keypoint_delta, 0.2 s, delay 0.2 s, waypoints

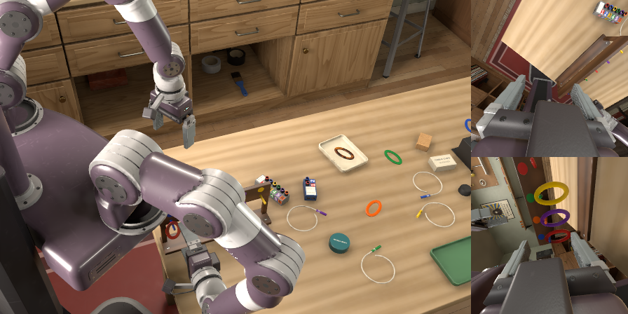R -78 1062 723, -39 15 91, 6 99 -13, 83. L -120 897 930, 0 100 0, 78 0 -62, 94. Base. Camera 1173, 3 72 69, 100 -4 0

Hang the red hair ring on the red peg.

R475514504509487500504488510 L500500500 B500500499
